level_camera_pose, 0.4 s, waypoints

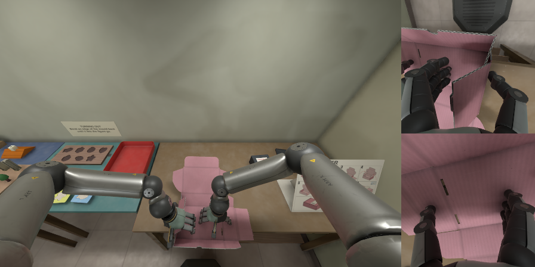R 74 784 220, 0 100 2, -99 0 17, 126, tips 0 -75 145, 23 74 146, 0 74 146, -23 74 147. L -82 726 178, 25 97 -2, -97 25 4, 74, tips 0 48 145, 23 -44 147, 0 -44 147, -23 -44 147. Base. Head 0 41. Camera 801, 0 66 75, 100 0 0
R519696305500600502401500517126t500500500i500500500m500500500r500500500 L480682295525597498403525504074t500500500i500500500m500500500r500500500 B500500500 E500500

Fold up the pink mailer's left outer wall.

R519699304501600502401500517117t500511504i500489504m500498501r500499501 L472671296523597499403523503068t500495500 E500501
